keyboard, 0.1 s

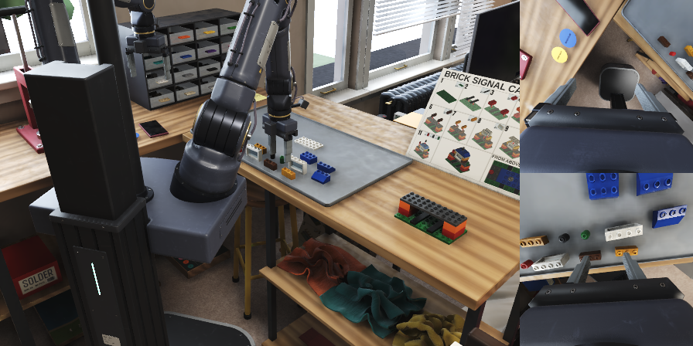R 45 637 1284, 1 100 0, 60 0 -80, 61. L -360 431 1465, 0 100 0, 96 0 -29, 110. Base. Camera 700, -1 48 88, 100 3 0

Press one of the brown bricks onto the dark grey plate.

R> a8 f4 w6
